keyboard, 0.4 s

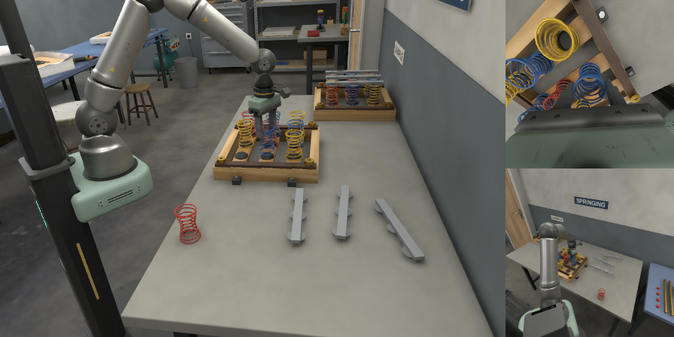R 13 482 1129, 0 100 1, -63 0 -77, 57. Base. Camera 628, -3 48 88, 100 6 0

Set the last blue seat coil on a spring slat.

> f13 s1 x10
